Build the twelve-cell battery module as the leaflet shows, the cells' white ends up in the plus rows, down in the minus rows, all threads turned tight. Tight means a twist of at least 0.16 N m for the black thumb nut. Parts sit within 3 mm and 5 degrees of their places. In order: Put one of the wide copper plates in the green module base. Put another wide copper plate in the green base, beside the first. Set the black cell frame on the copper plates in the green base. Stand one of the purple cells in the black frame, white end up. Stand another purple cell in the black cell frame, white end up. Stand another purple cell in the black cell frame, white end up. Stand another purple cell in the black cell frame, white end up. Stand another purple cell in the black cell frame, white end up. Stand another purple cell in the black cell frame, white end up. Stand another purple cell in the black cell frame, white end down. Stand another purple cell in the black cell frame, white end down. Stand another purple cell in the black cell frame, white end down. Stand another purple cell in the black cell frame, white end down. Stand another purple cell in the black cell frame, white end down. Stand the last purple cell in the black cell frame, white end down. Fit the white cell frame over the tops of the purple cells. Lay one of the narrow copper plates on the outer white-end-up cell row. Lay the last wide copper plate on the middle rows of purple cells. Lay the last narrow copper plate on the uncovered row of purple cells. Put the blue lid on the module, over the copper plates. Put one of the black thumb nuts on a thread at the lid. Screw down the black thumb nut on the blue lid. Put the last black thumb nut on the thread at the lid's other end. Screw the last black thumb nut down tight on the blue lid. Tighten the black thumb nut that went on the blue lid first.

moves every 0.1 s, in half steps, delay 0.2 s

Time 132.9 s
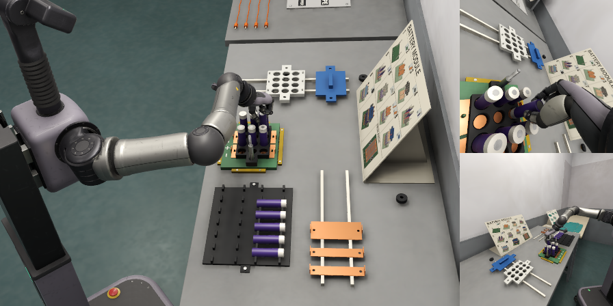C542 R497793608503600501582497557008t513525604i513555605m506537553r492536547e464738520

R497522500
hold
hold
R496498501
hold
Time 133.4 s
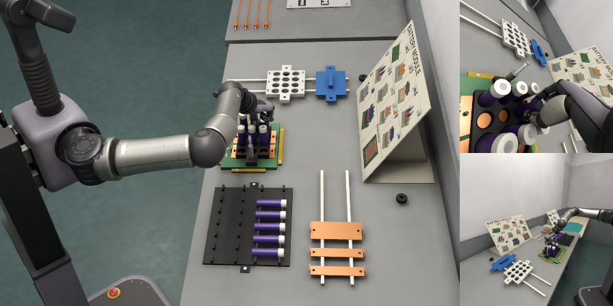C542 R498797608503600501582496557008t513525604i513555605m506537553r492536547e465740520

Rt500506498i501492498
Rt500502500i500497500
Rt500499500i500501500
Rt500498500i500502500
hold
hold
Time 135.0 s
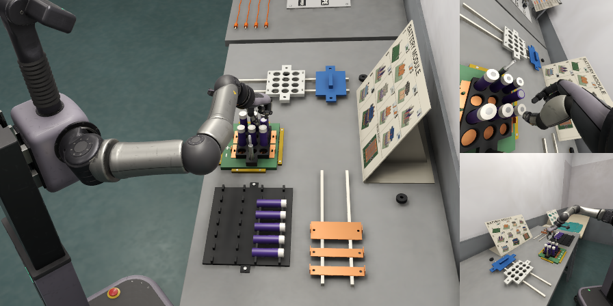C542 R497784595512599497571493570012t513522604i513557605m506537555r492535549e461735503

R489494394484460479500m500500502
R490500395486460480500m500500502
R492506394486460480500m499500502r500500501
R492512394486460480500m499500503
R492518394484460479500
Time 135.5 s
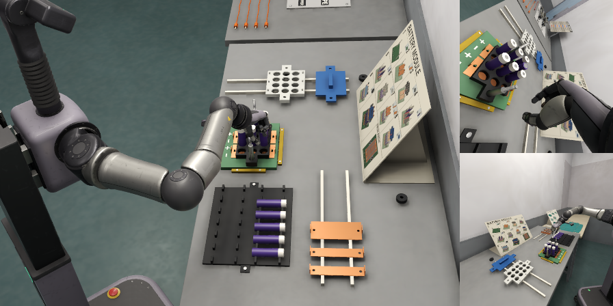C542 R496783572529595493546492588013t513522604i513557605m506537560r492534555e449741480

R492528394484462479500m500500501
R492540397484462479500
R492564414489468483500
R495586436490476487500
R497588463493486493500
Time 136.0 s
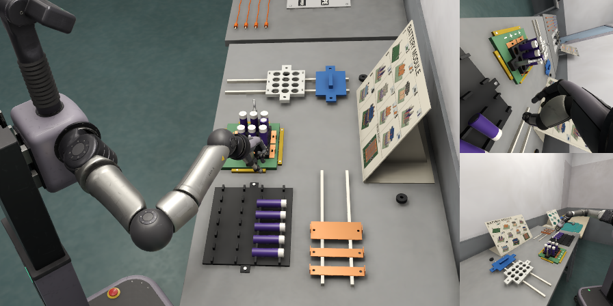C542 R495788549546589494518497598013t513522604i513558605m505537562r492534555e431751465

R498574484
R500544497
R499520501
hold
hold
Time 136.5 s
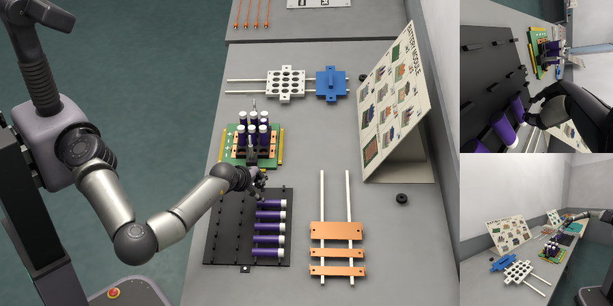C542 R495803542550587495509500600013t513522604i513558605m505537562r492534555e428752463

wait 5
R501500504
hold
hold
hold
hold
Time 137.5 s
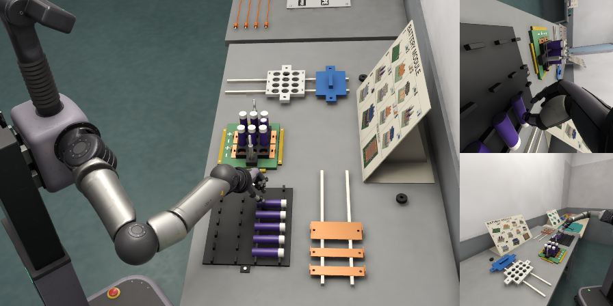C542 R495804542550587495509500600013t513522604i513558605m505537562r492534555e428752463

R501514501t500496501i500504500
R503528500
R503542500t500497500i500503500
R501540501
R500528503
hold
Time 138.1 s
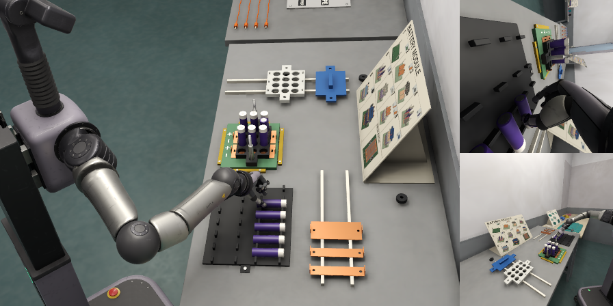C542 R495809542550587495510500600018t512518605i513561605m505537562r492534555e430752464

R499504501
hold
hold
Rt500505500i500495500
hold
Rt500505500i500494500
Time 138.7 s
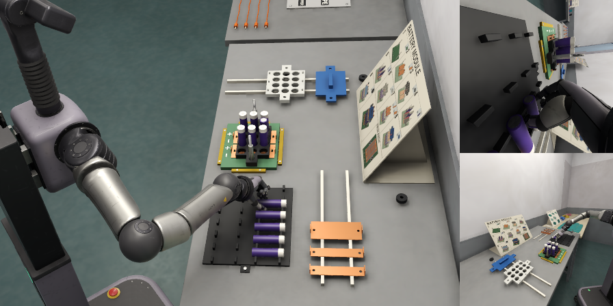C542 R495812542550587495509500600018t512518604i513561606m505537562r492534555e430752464

Rt500504500i500494500
Rt500504500i500494500
Rt500501500i500497499
Rt500502499i500497498m500500499r500500499
Ri500497499m500500498r500500498
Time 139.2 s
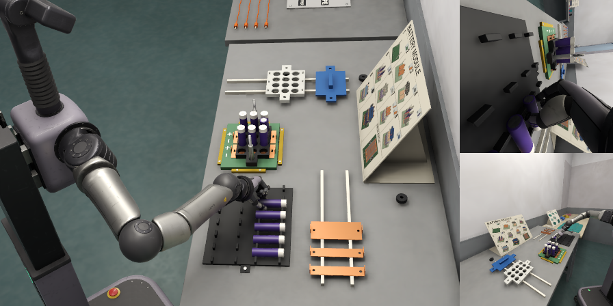C542 R495812542550587495509500600010t513523605i513555606m505537562r492534555e430752464

R501492501i500498499
R504480501i500498500m500500498r500501498
R516462501
R528450500
R541444498
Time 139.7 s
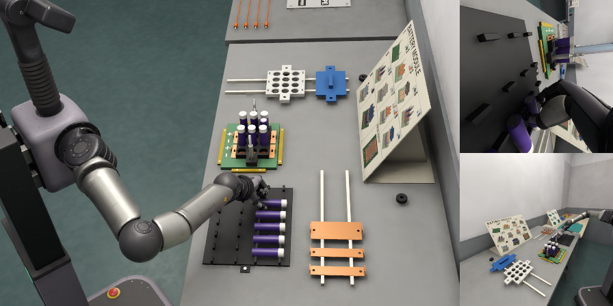C542 R496810542550587495509500600011t513522604i513555605m505537560r492534553e430752464

R548452497
R541466498
R525480500501500499500
hold
hold
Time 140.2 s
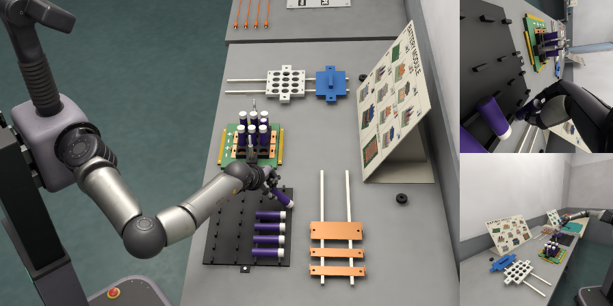C542 R505801541550587495509500600011t513523604i513555606m505537559r492535553e433750466

hold
hold
hold
hold
R497500500
hold
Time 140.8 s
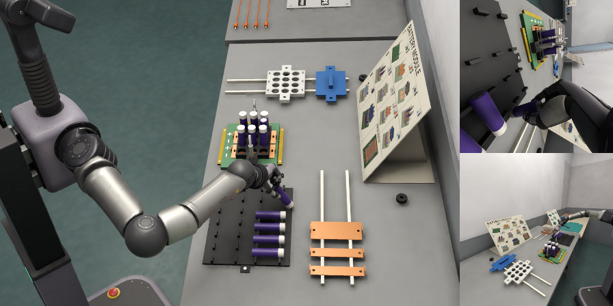C542 R505800541550586496509499600011t513523604i513555606m505537559r492535553e433750466

hold
R499500501
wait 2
Rt500506499i501493498m500500499
R499496501t500509498i501490497m500500497r500500498
R499478504t500510498
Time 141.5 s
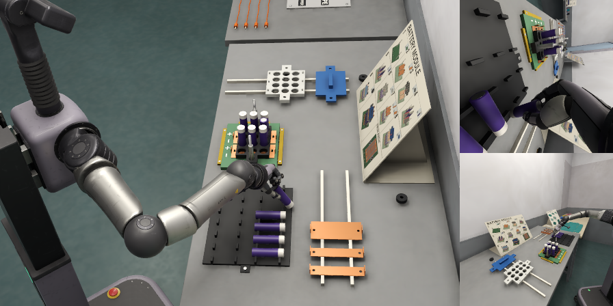C542 R505800541550586496509499600010t513523604i513554605m505537559r492535553e433750466

R497456509500504503500t500510497m500500497r500500498
R495442531504514507500i502491497m500500498r500500498
R491442555507524513500m500500498r500500498
R489448576511534517500t501510498m500500498r500500498
R490452585513538518500
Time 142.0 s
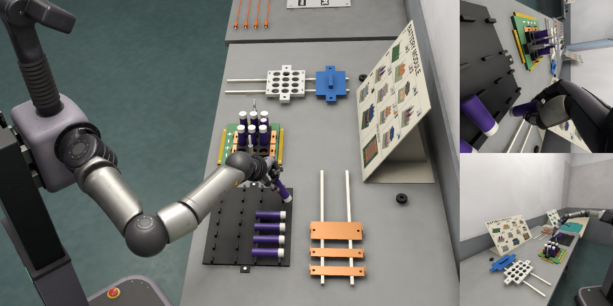C542 R504793545547588494516498599009t512523604i513553605m505537555r492535549e435749467

R488456586514540520500
R485458586514540520500m500501499r500501499
R485456586514540520500
R485456586513540521500e553466566
R485456586513540521500
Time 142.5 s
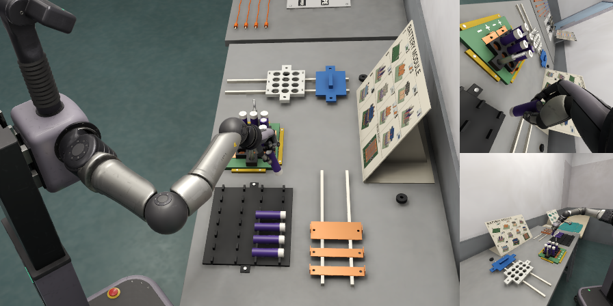C542 R501783563531595492544493589010t512524604i514554605m505538553r492535548e447741478

R485460586513542521500
R487458585514542520500
R487458585513540518500
R487460582513538518500
R487468577511536517500
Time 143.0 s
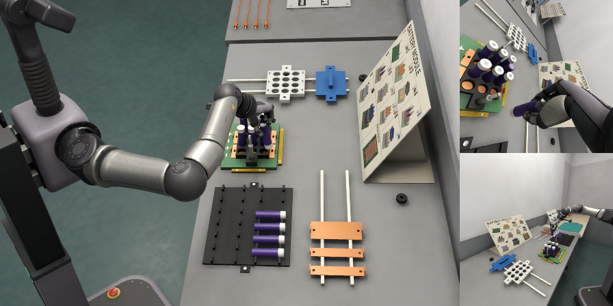C542 R498775581514599495570494571010t512524604i514554605m505538553r492536547e457734494

R489496557510528513500
R492522534506516508500
R496528513
R497516503
R497502500501500499500
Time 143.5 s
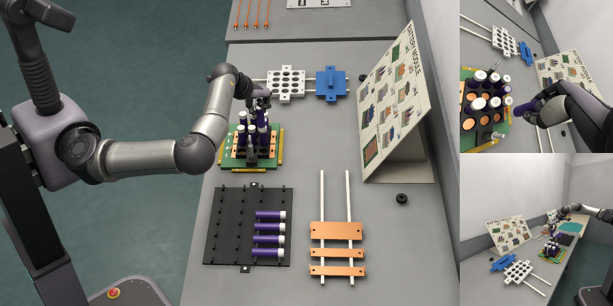C542 R496775592504600499582498557010t512524604i514554605m505538553r492536547e460730505

R496498501
Rt502510498r500501499
hold
hold
hold
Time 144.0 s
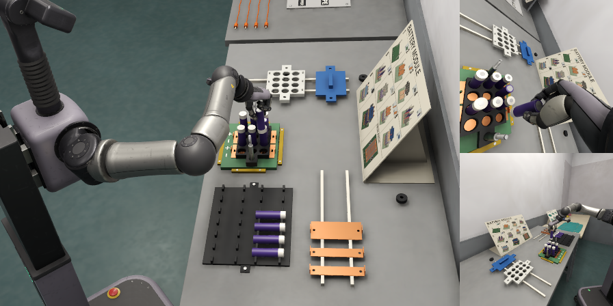C542 R496775592504600499582497557010t513524605i514554605m505538553r492536547e460730505

hold
R497496500
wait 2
R499504499499502504500
R500516497496502507500
R500542497496502507500e506520506
R499566499
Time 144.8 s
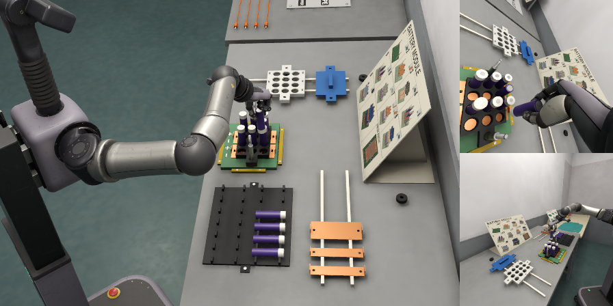C542 R496776592502600499583499556010t513524605i514554605m505538553r492537547e460730505

R497578500
R497574500
R497558500
R497544500
R497536500
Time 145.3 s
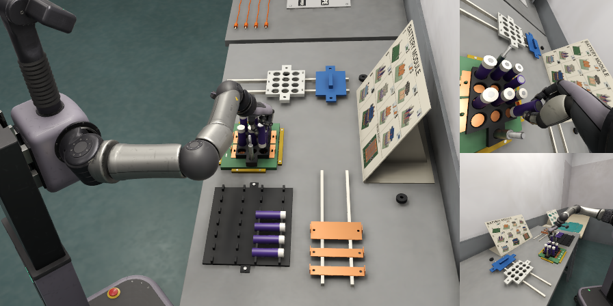C542 R497791592500600497583501556010t513524605i514554605m505538553r492537547e462736506

R499530501
R499520501
hold
hold
R497498500t502511497i500491498
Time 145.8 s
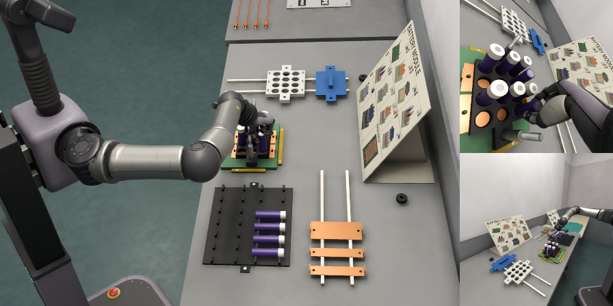C542 R497797592500600497583501556010t513524605i514554605m505538553r492537547e462738507

hold
Rt501508498i500493499
Rt500502499i501497499
Rt499499500i501500499
Rt499497500i501501499
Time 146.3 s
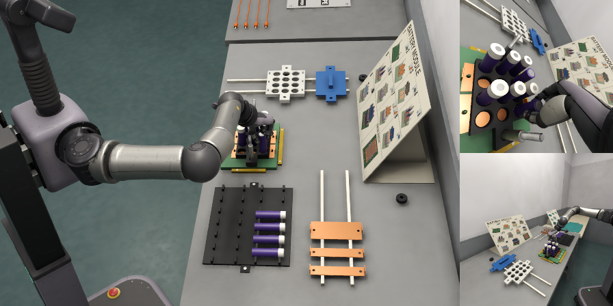C542 R497797592500600497583501556010t514524604i512555606m505538553r492537547e462738507

Ri501502500
Ri500501500
R499494501t500499500
R499478501
R497456500500498500500
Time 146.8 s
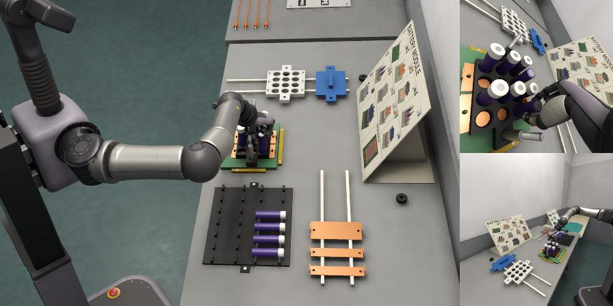C542 R497797592500600497583501556014t513521605i513557605m505538553r492537547e462738507

R496430487497494497500
R494420469496488493500m500499504r500499504e485484463
R492442445493478487500
R491478424490468485500i500501500m500500505r500498505
R492508411490462482500m500500505r500498505
